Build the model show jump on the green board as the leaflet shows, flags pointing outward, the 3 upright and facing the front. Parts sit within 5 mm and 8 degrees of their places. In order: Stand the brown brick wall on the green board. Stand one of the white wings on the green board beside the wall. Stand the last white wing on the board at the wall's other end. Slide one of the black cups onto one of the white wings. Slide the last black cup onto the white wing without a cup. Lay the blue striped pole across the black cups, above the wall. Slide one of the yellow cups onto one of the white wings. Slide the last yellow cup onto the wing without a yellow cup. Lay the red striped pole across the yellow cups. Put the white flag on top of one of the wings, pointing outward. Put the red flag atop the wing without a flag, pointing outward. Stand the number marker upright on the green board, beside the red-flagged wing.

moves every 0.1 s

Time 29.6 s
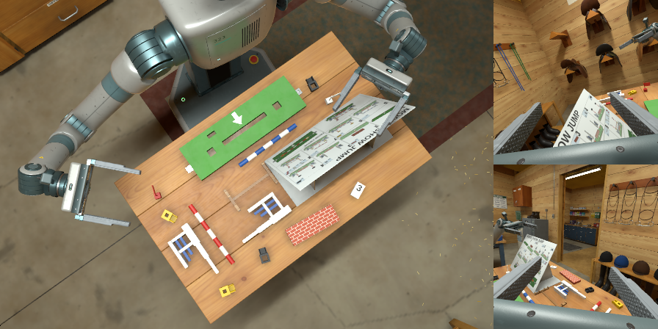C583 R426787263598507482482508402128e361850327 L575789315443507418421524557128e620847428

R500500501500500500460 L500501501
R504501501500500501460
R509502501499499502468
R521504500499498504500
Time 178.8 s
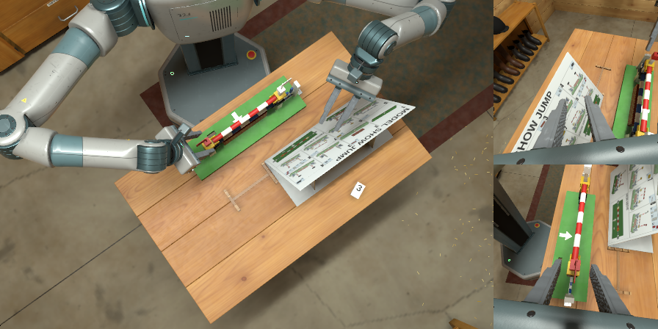C583 R469817307540587530559501419054e358755300 L556789314471577443410500544034e630784398

R469490464502511497500
R466505454502515496500
R468519446502516496500e471520515
R472526443502516496500e480520510
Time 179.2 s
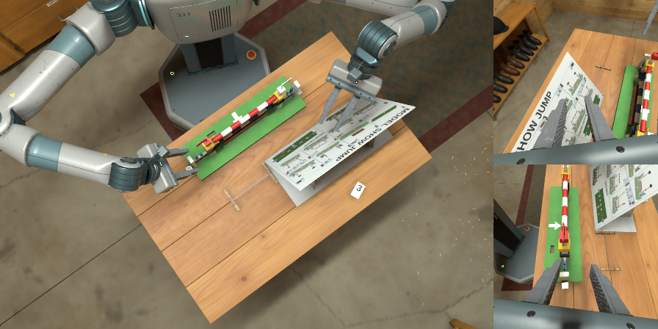C583 R458817290549584525544500410054e347760306 L556789314472577443410500544034e630784398

R478529441501514496500e490519504
R483530440501513497500e497519499
R487531439500512497500e504520494
R490530438500512497500e510518490
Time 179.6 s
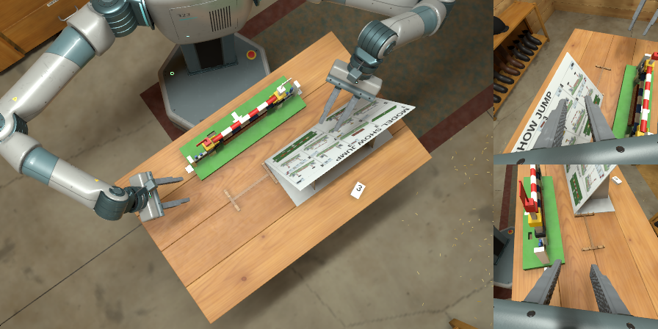C583 R452827269555581518531501405054e345767306 L556789314472577443410500544034e630784398

R493530438500511497500e515518487
R494531438500510498500e521516484
R496531438500509498500
R498530437499509498500
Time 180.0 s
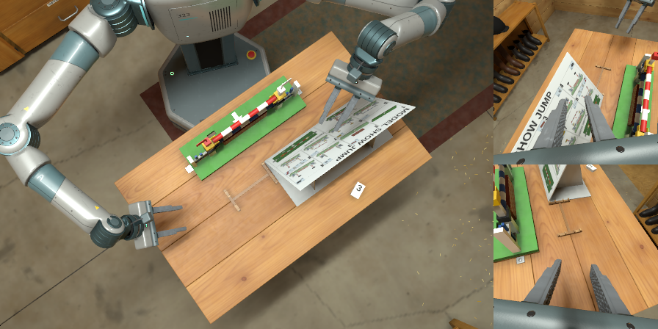C583 R450836251559579514521501402054e350773302 L556789314472577443410500544034e629785398

R499530437499509498500
R500530438499508498500
R500529440499508498500
R501526445499507498500
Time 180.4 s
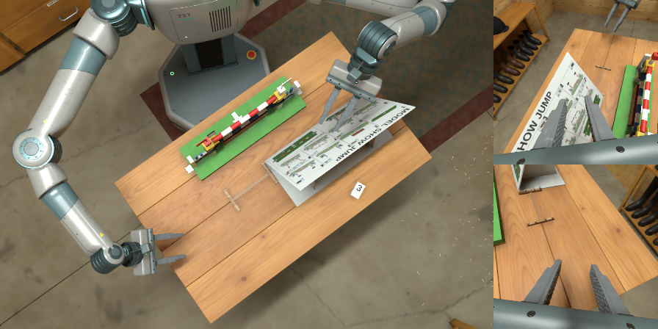C583 R449847227562578508511501401054e362781295 L556789314472577443410500544034e629785398

R501522453499506498500
R501517464499505499500
R501512475499504499500
R502507485
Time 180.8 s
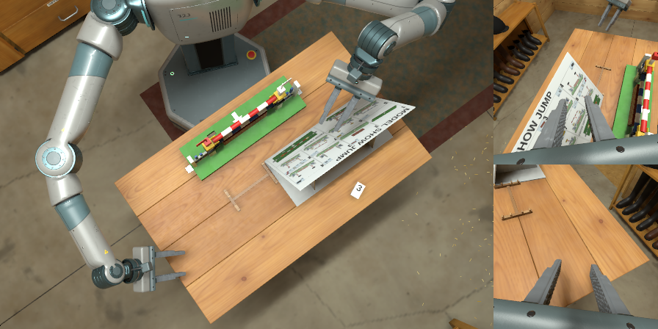C583 R449853215564577504505501400054e373787290 L556789314472577443410500544034e630784398

R501504493
hold
hold
hold
hold
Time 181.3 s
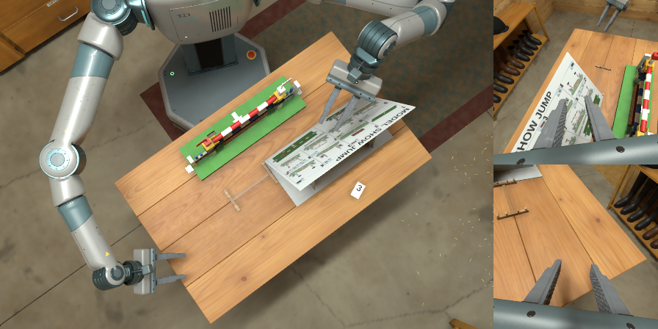C583 R450854213564577503505500400054e376788290 L556789314472577443410500544034e630784398

B500499504
B500496511
B500492522
B499488532
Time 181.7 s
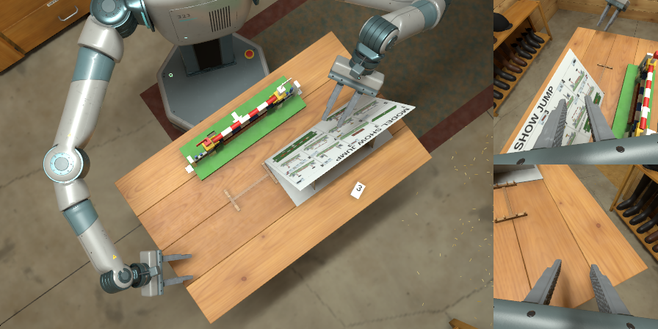C583 R457854212564577506509500400054e378788287 L559789317474577442408499540034e629785403

B499484541
B499481549
B500478558
B500476565
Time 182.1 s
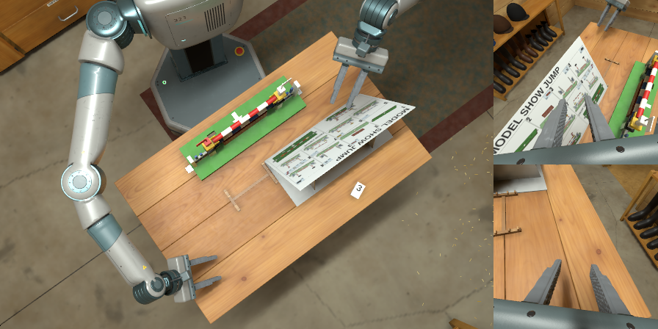C583 R480854212562577515524500403054e390788275 L565789331483577438403500526034e623784424

B500473571
B500472576
B500470581
B500469583
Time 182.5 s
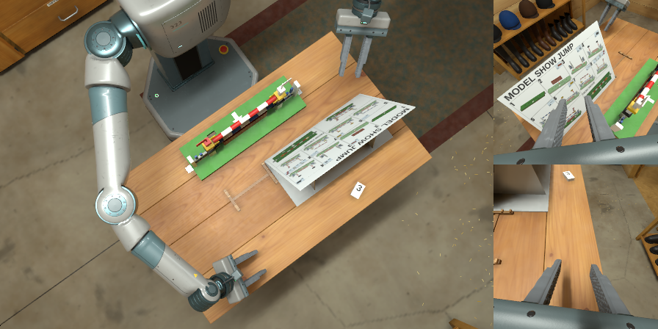C583 R515854218557577529545500411054e413788260 L572789353497577436400500504034e608785455

B500468585
B500469585
B500469584
B500470581
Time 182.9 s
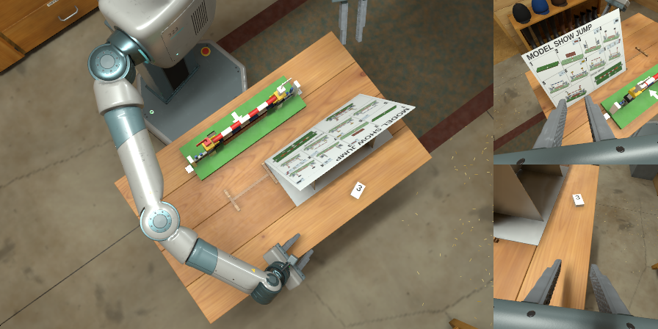C583 R551854233549577542565500424054e442788249 L573789378513577437402500480034e583785486

B500471578
B500473573
B499475567
B499478560
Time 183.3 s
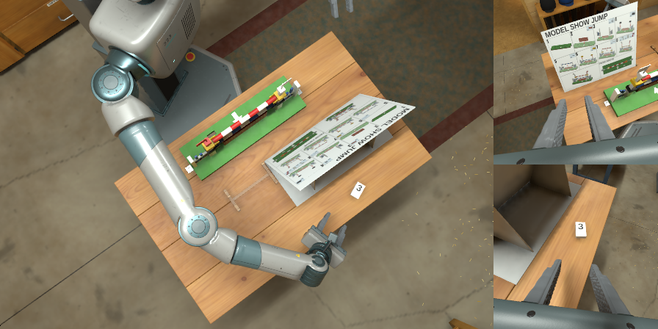C583 R575853251540576551579500439054e469789246 L567788397526577441408500460034e556785507

B499481553
B500484545
B500487535
B500490525
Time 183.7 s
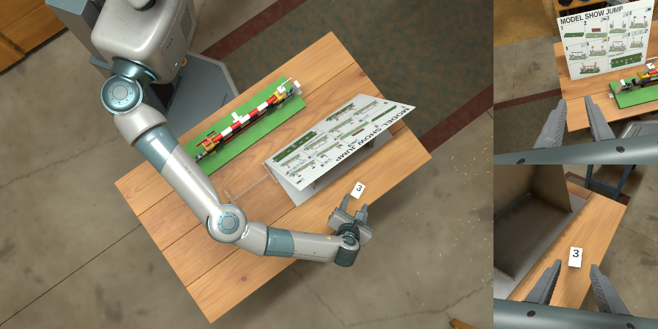C583 R590853265533577555586500448054e487789248 L566789409532577444413500450034e536785518

B499494515
R501501500
hold
hold
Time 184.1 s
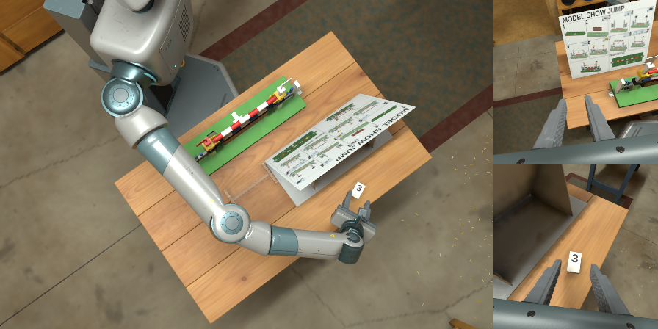C583 R592853268532577556587500450054e490788248 L564789412533577445415500448034e532785520

hold
hold
hold
hold
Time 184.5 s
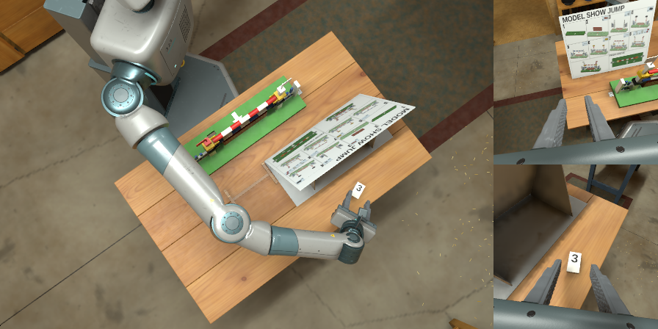C583 R592853268532577556587500450054e490788248 L564789411533577445415500448034e532785519

hold
R502508502
R502514504500501500500
R503522507
R504526508
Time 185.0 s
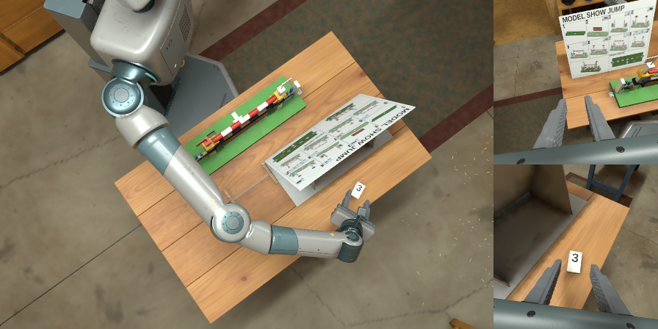C583 R592857269532576556586500450054e490790248 L564789411533577445415500448034e532785519

R505528510500501500500
R506527511
R506522511
R505516508
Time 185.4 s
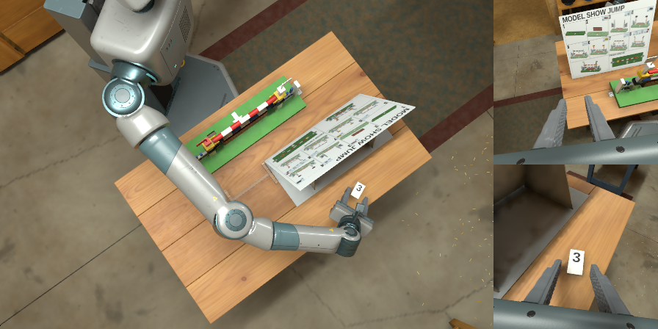C583 R594865272533576556586500449054e491795250 L564789411533577445415500448034e532785519

R504510505
hold
hold
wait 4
R503502501
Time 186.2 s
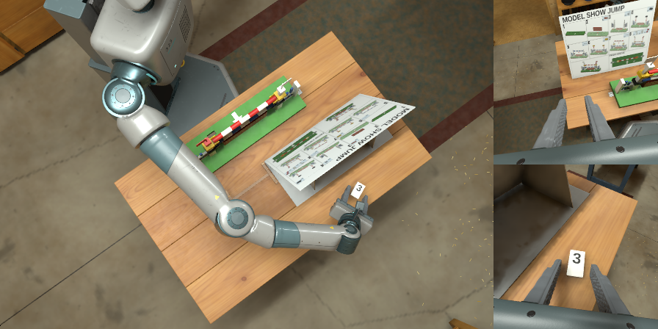C583 R594867273533576555586500449054e492796251 L564789411533577445415500448034e532785519

hold
hold
hold
R501502501500500500460 L501502501500500500512
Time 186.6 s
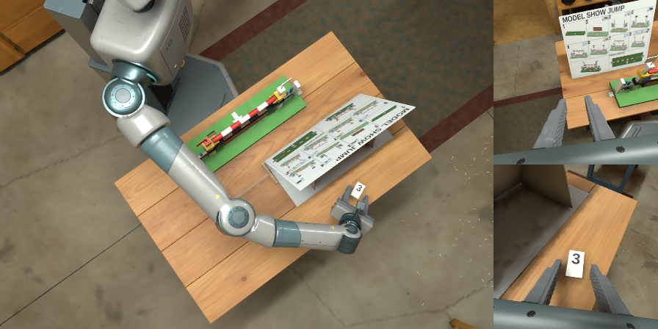C583 R595867273533576556586500449054e493797252 L564789411533577445415500448034e532785519

R501502501500500500460
R501502500500500500462
L502502501
hold
R501499501 L502500498500502500500
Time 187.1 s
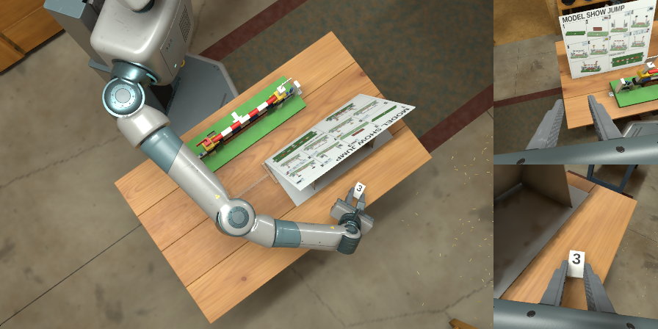C583 R595867273533576556586500449029e493797252 L564789411533577445415500448046e532785519

R501493501 L501498493500505499500
R502480501 L501492483501512498500
R502466500 L501486472501520496500
R502452500 L501481461502529495500
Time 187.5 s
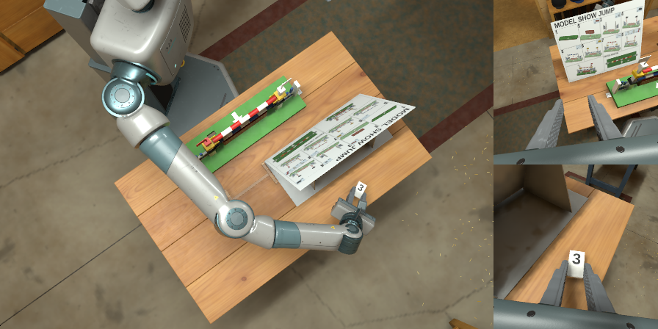C583 R595861274533576555586500449029e492793250 L564786407529577442409502458046e537785515

R501443500 L501478452502536493500
R501436501 L500477445501540492500
R501433501 L499478442500542492500
R501432501 L499481441499543491500
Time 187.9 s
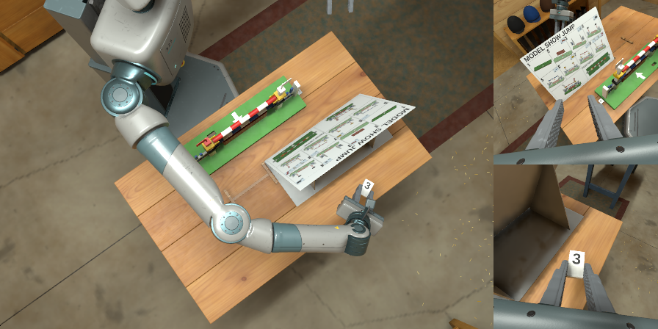C583 R595841274533576555586500449029e490782248 L564778389508576436401511501046e551785496

R501432501e497459498 L499485441498544491500
R501432501500500501500 L499491442498542491500
R501432502 L498496444497540492500
R501433503 L497502451497534493500
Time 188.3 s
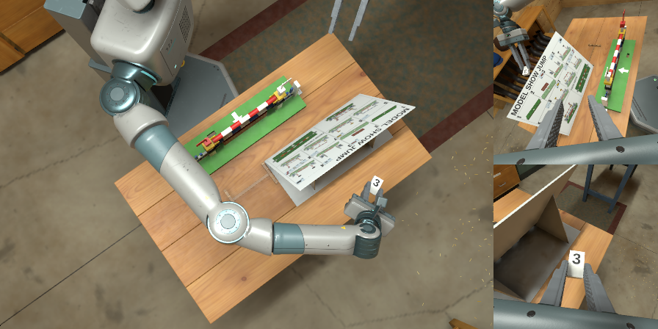C583 R595817273533577555586500449029e490769248 L563773369483576437415520548046e561784471

R500433504500500500500 L497506459497527494500
R496436511501500498500 L497509470498518496500
R490441522501501497500 L498508480498511498500
R482453535502503495500 L499506490499506499500
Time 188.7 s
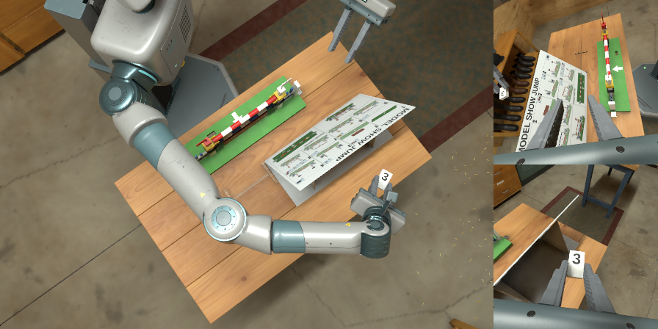C583 R594795276534576555586499448029e489758249 L561775357470575441431526568046e564784456

R475465546502504494500 L500504496
R470478554503504493500e451489470
R467486558503504492500e453490473
R467492559504504492500e457492477
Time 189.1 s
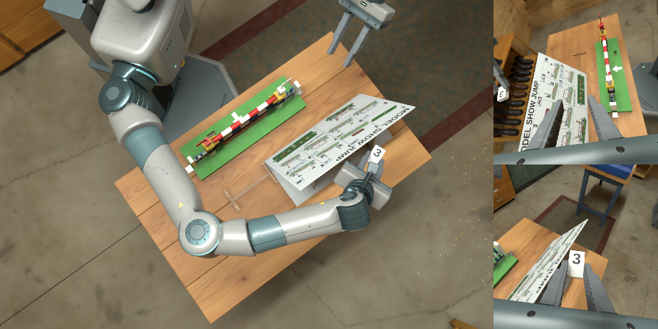C583 R584785293543572555582493444029e475752240 L561776356469575442433526570046e564785455

R467496559503505491500
R467499559503505491500
R467501560502505491500
R467503559501505491500
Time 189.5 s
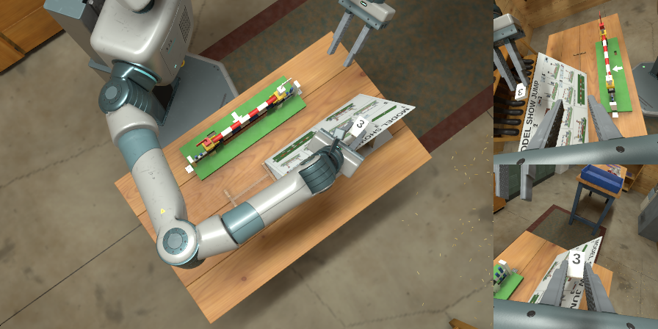C583 R572783312554565553577486438029e464748236 L561776356469575442433526570046e564785455

R467506559501505491500
R468508557501505492500e487474504
R469509555501504492500e494477507
R472509549500504493500
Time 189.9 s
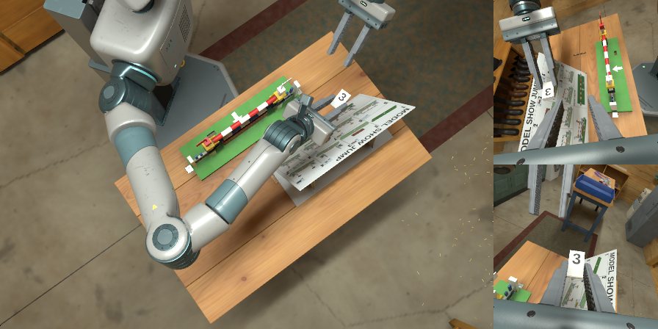C583 R561785331564558550571478433029e461740238 L561776356469575442433526570046e564785455

R477509541500504494500
R483507531500503495500
R490505521
R495503513500501498500
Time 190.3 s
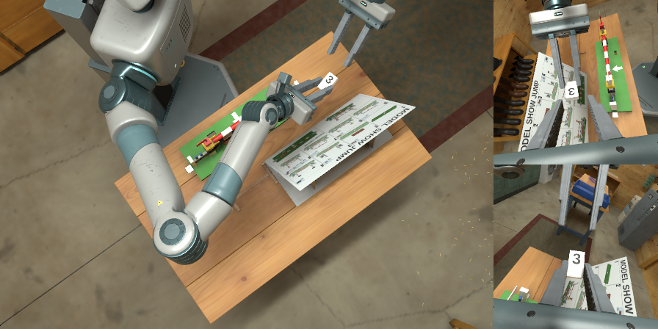C583 R554787342569554547568474431029e466740240 L561776356469575442433526570046e564785455

hold
hold
hold
L501503500
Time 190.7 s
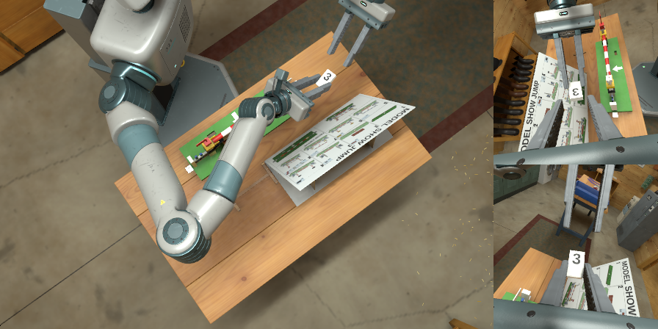C583 R553787344570554547567473431029e467740240 L561776356469575442433527570046e564785455

L500507497
L497512493
L495518489
L493523485499499500500
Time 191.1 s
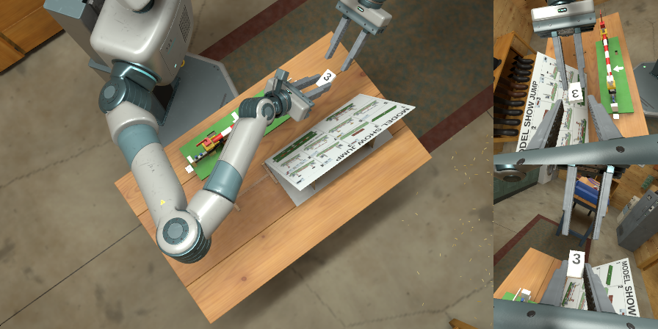C583 R553787344570554547567473431029e467740240 L560779353469575442433527569046e564787454

L493525484
L492524484
L494519487500500500500
L496515490
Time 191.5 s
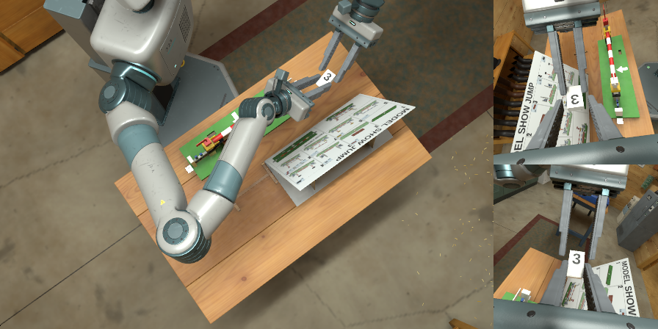C583 R553787344570554547567473431029e467740240 L557786348470575441433527569046e564792452

R501502501 L499509495
L500505498
hold
hold
hold
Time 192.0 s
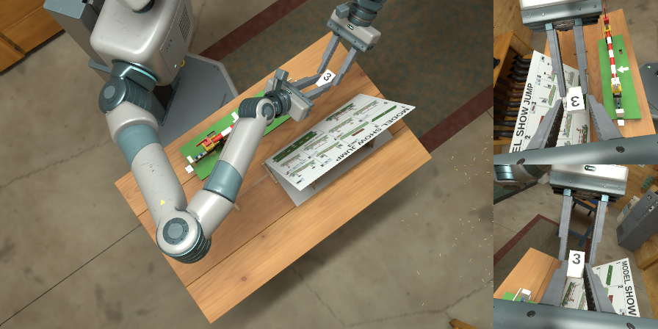C583 R553787344570554547567473431029e467740240 L556788347470575441433527569046e564793451

L502502501500500500460
L502502501500500500460
L502502501500500500461
hold
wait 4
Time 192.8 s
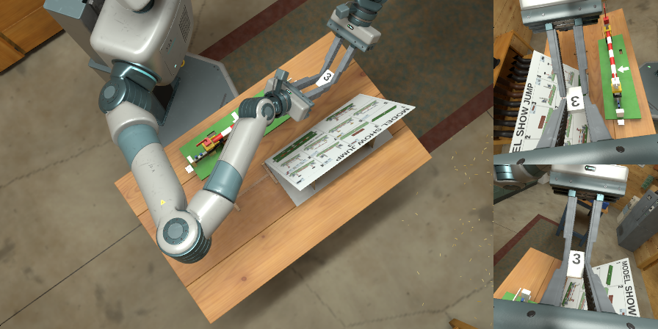C583 R553787344570554547567473431029e467740240 L556788347470575441433527569029e564793451

R501501501500500500517
hold
hold
hold
R500500499
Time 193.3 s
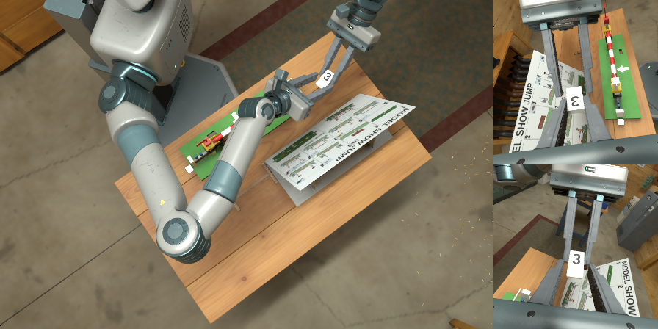C583 R553787344570553547567473431046e467740240 L556788347470575441433527569029e564793451

R496498497
R488492490
R478485482500501501500e456491484
R470481469501504504500e441490481
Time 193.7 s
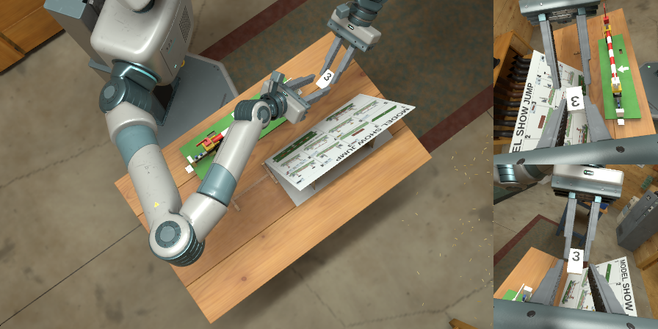C583 R551785342570554547567473431046e461739238 L556788347470575441433527569029e564793451

R466482456501507507500e430494479
R466488445502510511500e427504477
R469495438502512513500e430513479
R472503435502514515500e436521480 L501502500499501498500
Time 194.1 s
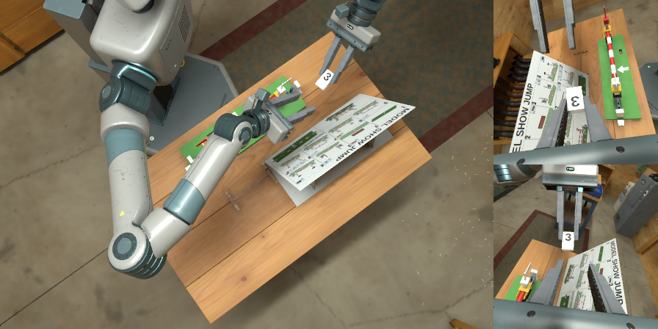C583 R538779324569559541561481423046e440738232 L556788347470575441433527569029e564793451

R474510433502516516500e443526483 L499503499498502495500
R475516434502516516500e447530484 L494503497496505488500
R476520437502516515500e453531487 L488504494494508480500
R478522444502514513500e458530490 L482505491492513472500
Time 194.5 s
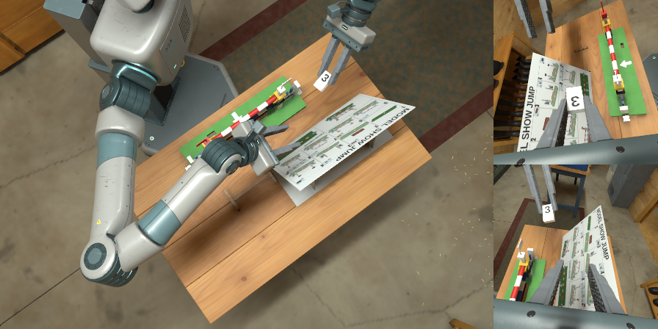C583 R529782301565570531549493413046e424746227 L554788346476576440440537571029e564793452

R482520453502512511500 L478507489493516465500
R487517465501509508500 L475509489495519460500
R492513476500507506500 L474510489499520458500
R496508486 L473512490503521458500
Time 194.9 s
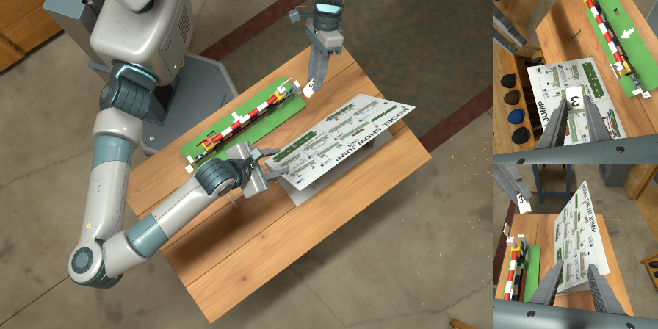C583 R523788288561575525539500408046e416752225 L546791341498578438477561576029e564792450

L472515490508521459500
R501503498500501501500 L472518490512522460500
L471520490516522461500
L471522491519522464500e496443446
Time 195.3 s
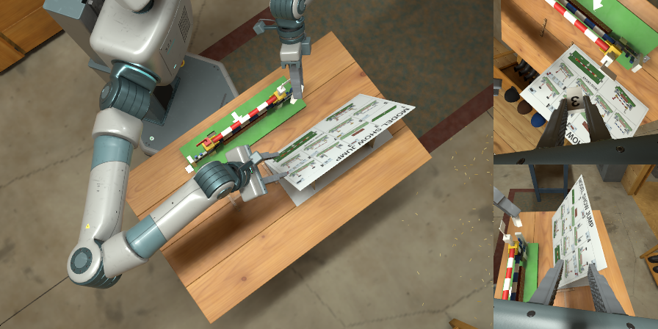C583 R522789286560576524537500407046e415753225 L536796338522580445526550583029e565782439

L472522492521522467500e490428446
L475521494522520472500e486427448
L479519496520517478500e482439449
L484516497517513485500e482451457
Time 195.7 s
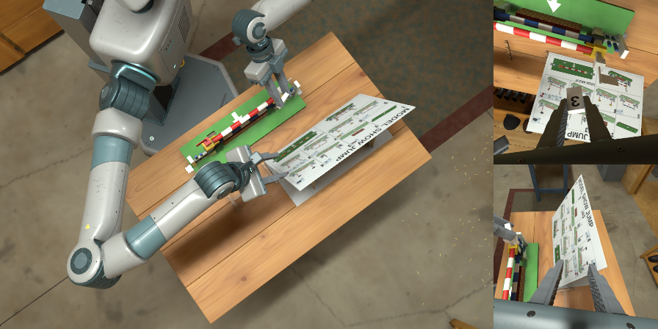C583 R522789286560577524537500407046e415753225 L527802335538581456555519581029e562761424

L490512498512509491500e484462468
L495508499507505495500e487472477
L499504501503502498500
L500502501
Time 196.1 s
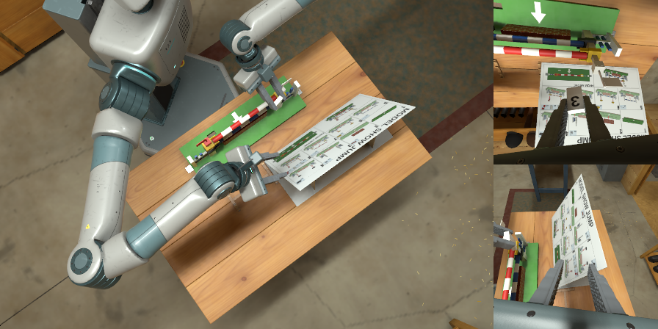C583 R522789286560577524537500407046e416753225 L523805334544582463564500577029e558751418

hold
hold
B499500499
B491499492
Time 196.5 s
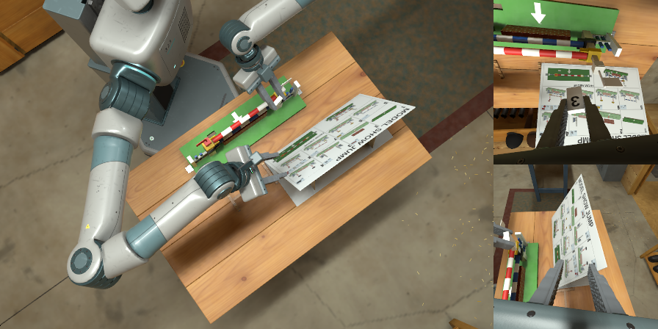C583 R522789286560577524537500407046e415753225 L523805334543582463565500576029e558751418

B477497480
B462495466
B450494455
B442493448
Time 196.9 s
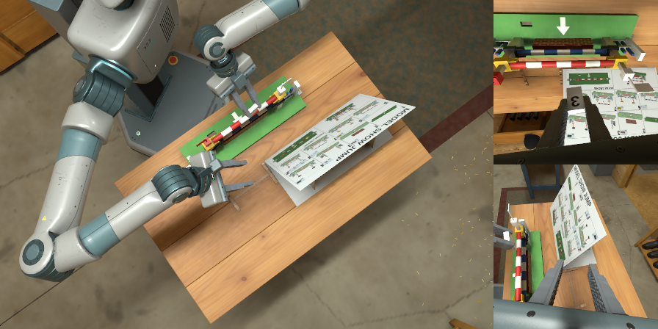C583 R494789279562577518527500404046e387753229 L500805327539582459572500569029e546751408

L500501501 B441493448
B448494454
B460495463
B476497477
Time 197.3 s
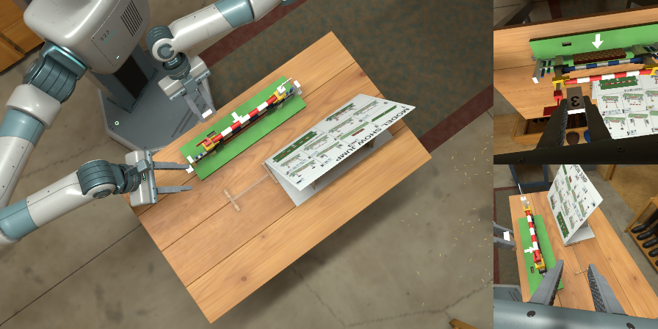C583 R459789276564576510515500401046e345753240 L471805323535582454580500560029e526751397

hold
hold
hold
hold
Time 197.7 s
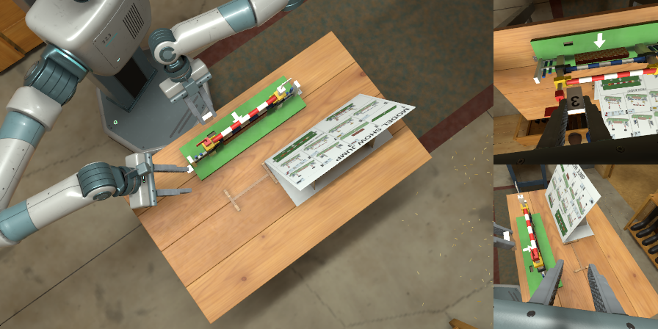C583 R460789276563577509514500401046e341752241 L472806322533582454581501559029e525751396

hold
R498500499
hold
hold
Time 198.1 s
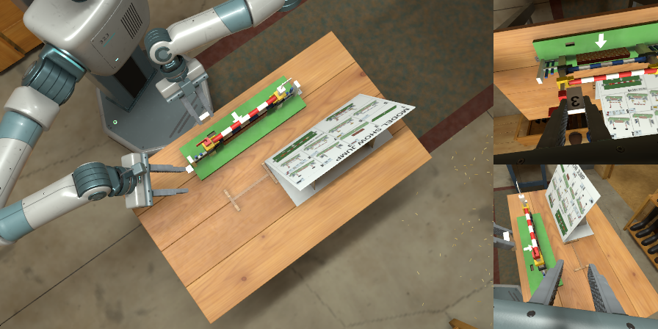C583 R458789275564576509514500401046e340753241 L470805322534582454581500559029e524751395

hold
hold
hold
hold
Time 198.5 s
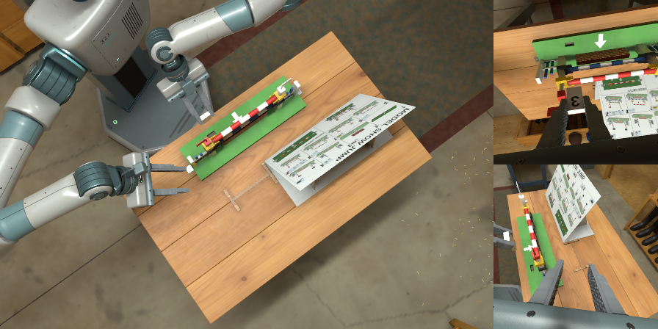C583 R458789275564577509514500401046e340753241 L470805322534582454581500559029e524751395

L501506500
L502513500
L502525501
L501537500
